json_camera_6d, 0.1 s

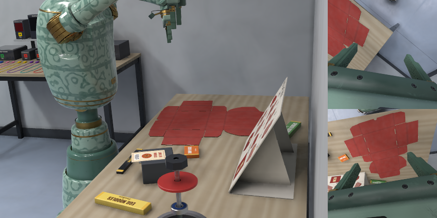R 54 -368 1909, 7 95 31, 22 -32 92, 110. L 31 -376 2373, 12 99 2, -4 -1 100, 110. Base. Camera 686, -7 -95 -31
{"right": {"position": [0.054, -0.368, 1.909], "rotation": [-0.974, -0.007, 0.225, 0.216, -0.322, 0.922], "gripper": 0.110}, "left": {"position": [0.031, -0.376, 2.373], "rotation": [-0.992, 0.123, -0.034, -0.036, -0.015, 0.999], "gripper": 0.110}, "base": [0.000, 0.000, 0.000]}

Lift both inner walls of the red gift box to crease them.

{"right": {"position": [0.054, -0.367, 1.908], "rotation": [-0.974, -0.008, 0.225, 0.216, -0.321, 0.922], "gripper": 0.110}, "left": {"position": [0.054, -0.319, 2.363], "rotation": [-0.992, 0.088, -0.086, -0.079, 0.080, 0.994], "gripper": 0.110}, "base": [0.000, 0.000, 0.000]}
